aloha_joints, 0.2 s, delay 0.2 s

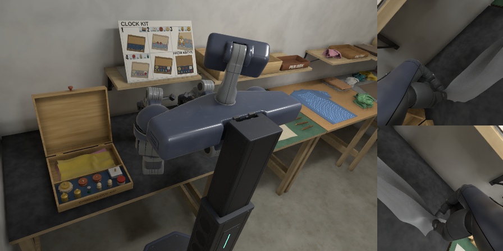R joints -3 29 9 105 6 -98 -15, 521 -195 196, 0 0 -100, 98 20 0, 0, tips 16 38 123, 17 55 124, 7 45 63, -10 43 56, -22 42 51. L joints -31 34 7 96 -13 -93 11, 523 14 195, 0 0 -100, -99 15 0, 0, tips 15 -44 125, 16 -58 126, 7 -45 63, -10 -42 56, -22 -42 51. Torso joints 616. Base. Camera -476 520 996, 64 -50 -59, -52 -84 15
[-0.543, 0.594, 0.114, 1.674, -0.227, -1.628, 0.184, 0.00, 0.015, -0.044, 0.125, 0.016, -0.058, 0.126, 0.007, -0.045, 0.063, -0.010, -0.042, 0.056, -0.022, -0.042, 0.051, -0.060, 0.506, 0.159, 1.827, 0.106, -1.707, -0.255, 0.00, 0.016, 0.038, 0.123, 0.017, 0.055, 0.124, 0.007, 0.045, 0.063, -0.010, 0.043, 0.056, -0.022, 0.042, 0.051, 0.616, 0.000, 0.000, 0.000]

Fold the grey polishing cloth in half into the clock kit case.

[-0.438, 0.550, 0.165, 1.771, -0.160, -1.665, 0.053, 0.00, 0.016, -0.056, 0.121, 0.018, -0.045, 0.122, 0.007, -0.045, 0.063, -0.010, -0.042, 0.056, -0.021, -0.042, 0.051, -0.196, 0.511, 0.122, 1.830, 0.039, -1.695, -0.130, 0.00, 0.016, 0.044, 0.121, 0.017, 0.049, 0.122, 0.006, 0.045, 0.063, -0.010, 0.043, 0.056, -0.022, 0.042, 0.051, 0.615, 0.000, 0.000, 0.000]
